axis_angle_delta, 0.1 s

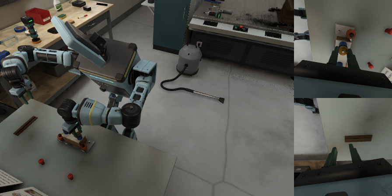R 446 -367 172, -1 0 -100, 99 17 -1, 37. L 499 31 120, 1 0 -100, 100 -7 1, 26. Base. Camera 895 610 994, -65 -27 -71, -39 92 1

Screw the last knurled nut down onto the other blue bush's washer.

right position: 0.0 0.0 0.0
left rotation: 0.06 -0.07 -1.00 0.6; gripper: 3.7
base: 0.0 0.0 0.0
